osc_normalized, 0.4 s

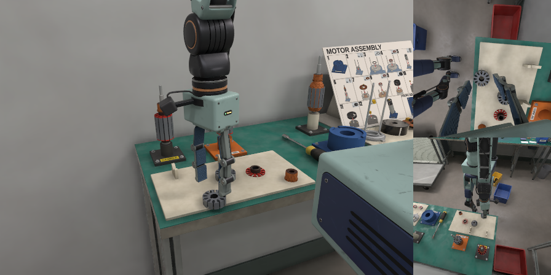R 393 191 60, 1 1 -100, 90 43 1, 63. Base. Camera -102 312 362, 90 -21 -38, -24 -97 -4

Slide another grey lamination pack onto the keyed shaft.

[-0.009, -0.003, -0.046, 0.000, 0.000, 0.000, 0.09, 0.000, 0.000, 0.000]
